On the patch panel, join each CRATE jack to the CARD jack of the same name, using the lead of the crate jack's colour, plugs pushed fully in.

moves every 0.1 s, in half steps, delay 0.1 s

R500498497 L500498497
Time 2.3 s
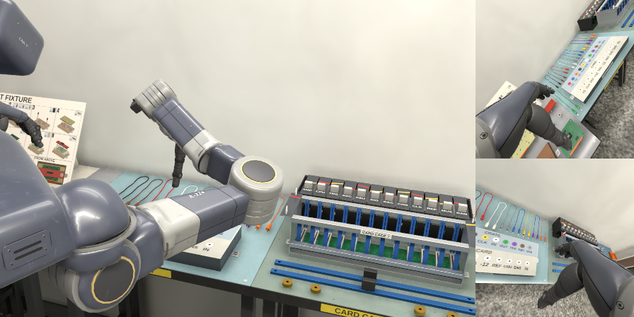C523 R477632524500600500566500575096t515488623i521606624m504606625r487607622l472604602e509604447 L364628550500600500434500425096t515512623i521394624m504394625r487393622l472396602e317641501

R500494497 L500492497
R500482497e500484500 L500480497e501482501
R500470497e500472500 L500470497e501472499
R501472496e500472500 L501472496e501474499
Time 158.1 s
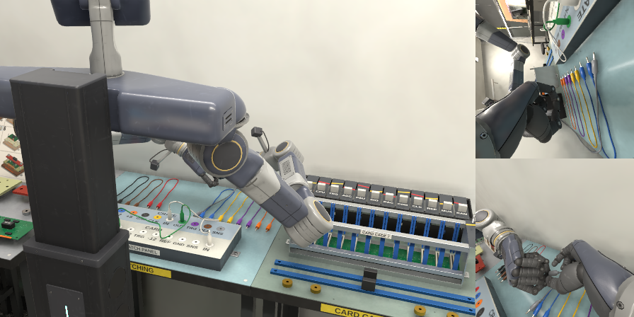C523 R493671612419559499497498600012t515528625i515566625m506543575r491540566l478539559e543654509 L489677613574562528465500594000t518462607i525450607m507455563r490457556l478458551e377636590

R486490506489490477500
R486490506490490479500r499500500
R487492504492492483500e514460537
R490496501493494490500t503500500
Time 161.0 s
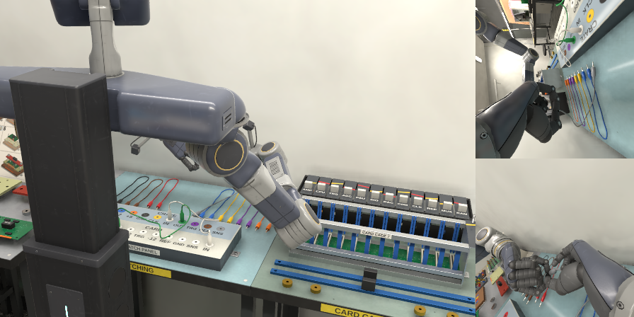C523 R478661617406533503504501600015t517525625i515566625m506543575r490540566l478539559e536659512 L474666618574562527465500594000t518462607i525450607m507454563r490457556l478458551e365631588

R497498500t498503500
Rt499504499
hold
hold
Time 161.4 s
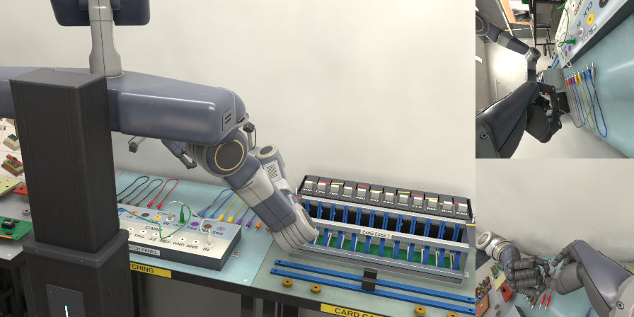C523 R477661617404529506506501600014t515526625i515566625m506543575r491540566l478539559e535660511 L472665618574562527465500594000t518462607i525450607m507454563r490457556l478458551e364631588

hold
R500500497t499504500i500495500
R501500496
Rt500504500i501494500
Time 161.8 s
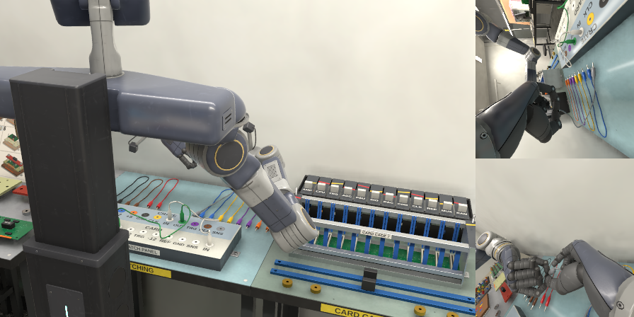C523 R477661617404529506506501600012t515528624i515565626m506543575r491540566l478539559e535660511 L472665618574562527465500594000t518462607i525450607m507454563r490457556l478458551e364631588

R500500497t500504500i501495500
Rt500504500
Rt500504500
Rt501505499i501493498m500500499
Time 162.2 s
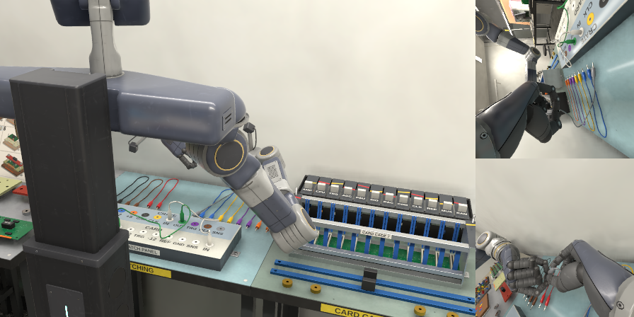C523 R477661617404529506506501600003t515533624i516559626m506543575r491540566l478539559e535660511 L472665618574562527465500594000t518462607i525450607m507454563r490457556l478458551e364631588

Rt501514495i502483494m500500497r499500497l501500498
Rt502521492i504476490
Rt502518493i504480492m500500497l501501497
Rt502516494i503482493m500500497r500500497
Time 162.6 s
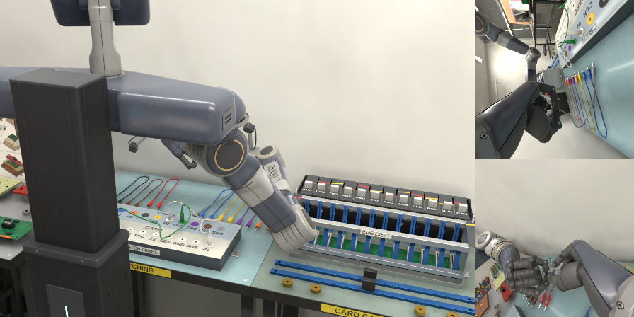C523 R477661617404529506506501600000t515536624i516557625m506544573r490540564l479539558e535660511 L472665618574562527465500594000t518462607i525450608m507454563r490457556l478458551e364631588

Rt502514495i501485494m500500497l501500498
Rt503511497i497487495m500500497r500500497l500500498
Rt504510497i501488495m500500497r500500497l500500498
Rt503508498i501490497m500500497l500500498
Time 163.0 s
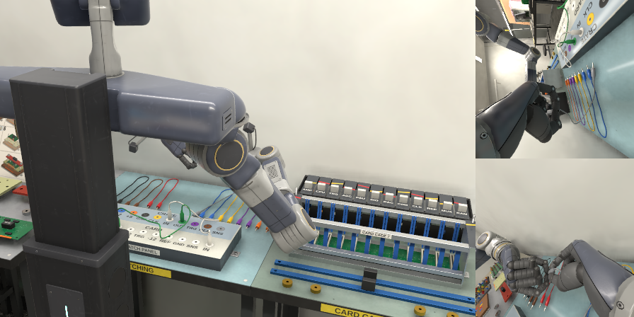C523 R477661617404529506506501600000t513536624i517556626m506544569r490540561l479540555e534661511 L472665618574562527465500594000t518462607i525450608m507454563r490457556l478458551e364631588

Rt503507498i500491497m500500497r500501497l500501498
Rt503506499i500493498m500500497l500501498
Rt502505499i500494498m500501498r500501499l500501499
Rt503504499i501495498m500501500r500501501l500500501
